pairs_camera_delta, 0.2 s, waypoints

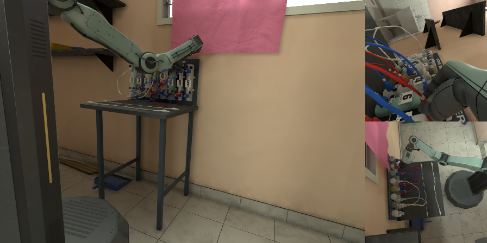R -39 -353 1330, -2 62 79, -82 -46 35, 0, tips 19 45 148, 21 72 150, 8 54 75, -14 51 68. Base. Camera 887, 5 -98 -20

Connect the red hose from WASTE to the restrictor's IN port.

position x=+1 y=-1 z=+1 rotation rx=+0.0 ry=+0.1 rz=-0.1 grip=+1 thumb thumb_x=+3 thumb_y=+18 thumb_z=-7 index index_x=+3 index_y=-20 index_z=-7 middle middle_x=+0 middle_y=+0 middle_z=+0 ring ring_x=+0 ring_y=+0 ring_z=+0 | base forward=+0 left=+0 turn_left=+0.0
